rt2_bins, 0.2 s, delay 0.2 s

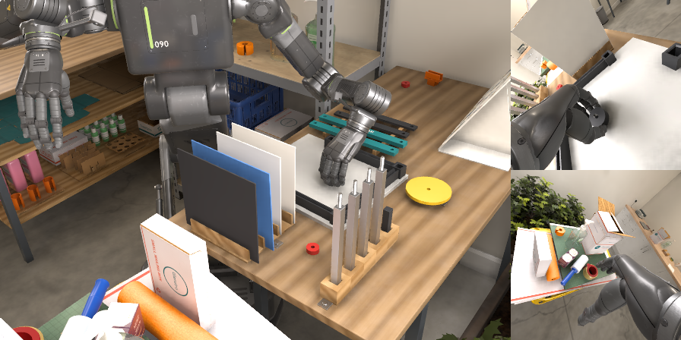R 538 -183 1162, 0 0 -100, 100 0 0, 96, tips 15 -12 123, 21 106 124, 4 106 125, -13 107 122, -28 104 102. L 295 380 830, -1 -2 -100, -60 80 -2, 31, tips 16 -23 124, 21 -69 126, 4 -68 125, -12 -63 122, -28 -65 109. Base. Camera 1428 137 1629, -83 3 -56, 7 100 -5

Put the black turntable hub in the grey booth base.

0 128 128 128 128 128 128 0 128 128 128 128 128 128 128 128 128 128 128 128 128 128 128 128 128 128 128 128 128 167 127 143 131 128 118 130 128 123 129 128 128 128 128 127 128 128 128 128
